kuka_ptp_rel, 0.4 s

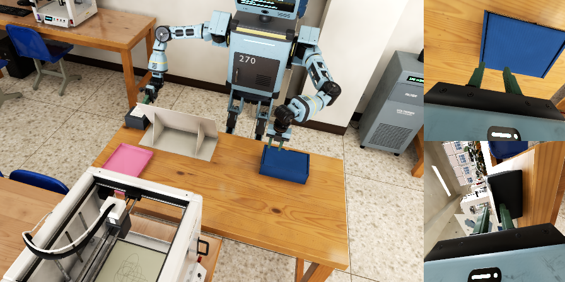R joints 57 83 -120 85 -87 -60 88, 351 -601 78, 98 1 -18, -18 -3 -98, 24. L joints 82 32 -78 76 77 -90 44, 536 211 171, 0 -1 -100, -1 100 -1, 40. Torso joints 517. Base. Camera 1673 163 1219, -70 -17 -69, -29 96 6

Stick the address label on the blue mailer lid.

R: PTP_REL {A1 0.00, A2 -0.03, A3 -0.01, A4 -0.05, A5 0.00, A6 0.01, A7 0.02}
R: GRIP(16.5)
